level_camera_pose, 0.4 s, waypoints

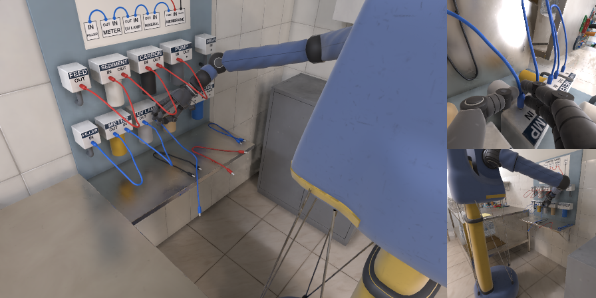R -251 663 1149, -70 61 -38, -39 -76 -51, 4, tips 0 -16 176, 15 6 178, -15 15 177. Base. Camera 1644, 3 57 82, 100 -4 0
R437666537430561462461424449004t500500500i500500500m500500500 B500500500

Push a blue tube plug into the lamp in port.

R437666537430561462461424448000t500514494i500488495m500491496
